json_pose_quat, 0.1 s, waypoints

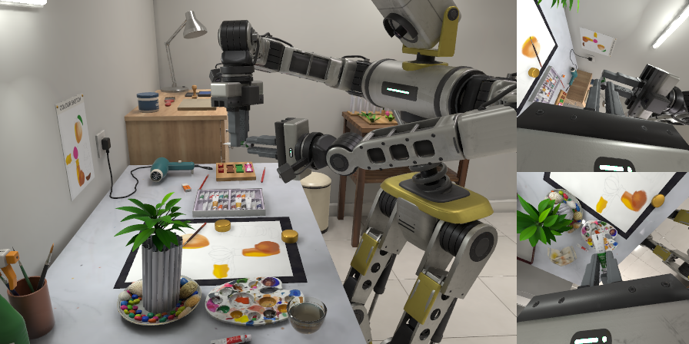R 510 -21 345, 2 9 -100, -90 -44 -6, 13. L 492 15 341, 48 -87 -9, 8 -6 99, 11. Base. Camera 812 762 572, -38 -86 -34, -91 40 0
{"right": {"position": [0.510, -0.021, 0.345], "rotation": [0.046, -0.849, 0.527, 0.015], "gripper": 0.013}, "left": {"position": [0.492, 0.015, 0.341], "rotation": [0.655, 0.712, 0.198, 0.155], "gripper": 0.011}, "base": [0.000, 0.000, 0.000]}

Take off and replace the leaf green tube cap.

{"right": {"position": [0.509, -0.020, 0.344], "rotation": [0.040, -0.849, 0.527, 0.017], "gripper": 0.009}, "left": {"rotation": [0.630, 0.731, 0.104, 0.240], "gripper": 0.007}}
